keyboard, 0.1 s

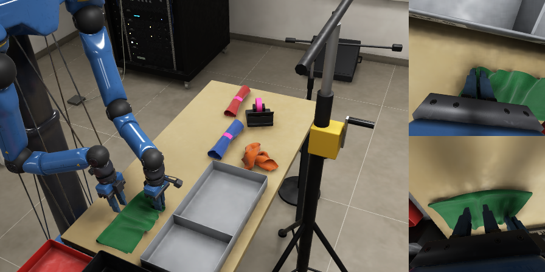R -371 1098 1057, 16 98 -8, 47 0 88, 28. L -235 1151 1099, -1 100 -2, -47 -2 -88, 10. Base. Camera 1165, -4 60 80, 100 6 0

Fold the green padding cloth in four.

L> x5
